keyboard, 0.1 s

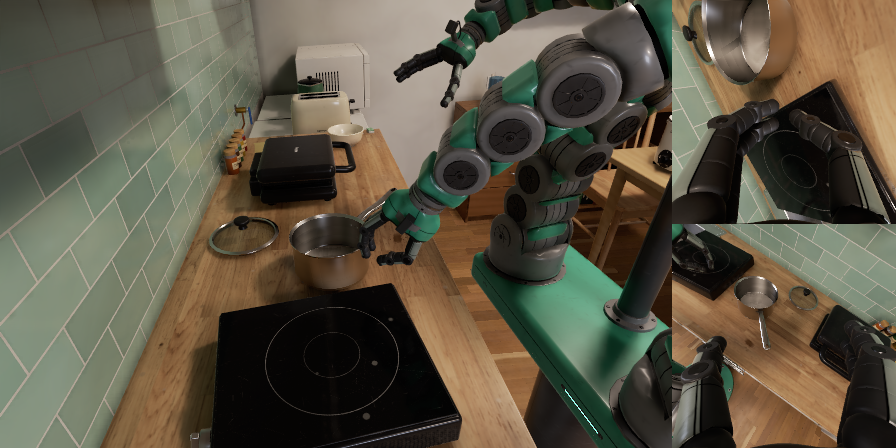R 191 221 961, -73 59 -35, -59 -28 76, 126, tips 0 -75 146, 12 74 147, -12 74 147. L 50 414 575, -47 84 28, 74 54 -39, 11, tips 0 14 146, 12 -13 147, -12 -13 147. Camera 1470, -3 52 85, 100 5 0

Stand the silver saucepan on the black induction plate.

L> f1 w22 k1 q2 z29 thumb 0 4 0 index 0 -3 0 middle 0 -3 0
